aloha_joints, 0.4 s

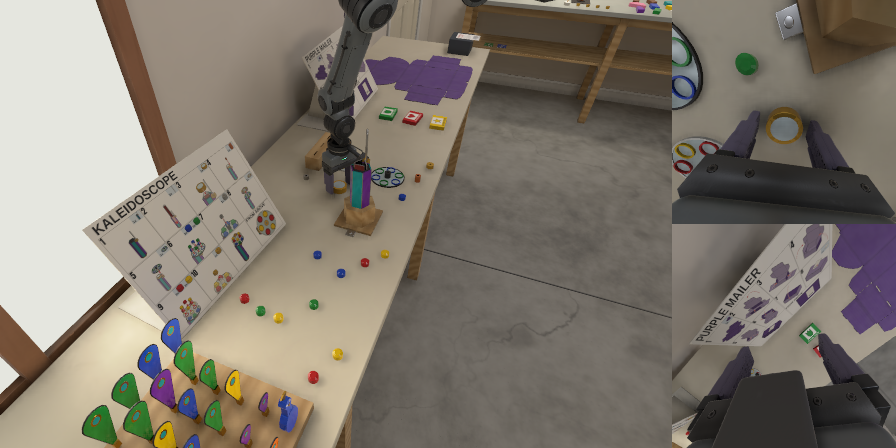R joints 9 10 -20 108 17 -107 38, 479 -204 371, 16 -10 -98, -56 -83 -1, 94. L joints 46 27 -123 55 -26 -7 96, 351 296 19, 0 0 -100, 50 86 0, 66. Torso joints 746. Base. Camera -36 1244 778, 29 -68 -67, -92 -38 -1
[0.812, 0.473, -2.142, 0.959, -0.462, -0.125, 1.672, 0.70, 0.164, 0.183, -0.352, 1.880, 0.291, -1.866, 0.663, 1.00, 0.746, 0.000, 0.000, 0.000]

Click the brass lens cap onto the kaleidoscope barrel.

[0.812, 0.474, -2.141, 0.959, -0.464, -0.125, 1.671, 0.27, 0.164, 0.183, -0.352, 1.880, 0.291, -1.867, 0.663, 1.00, 0.746, 0.000, 0.000, 0.000]
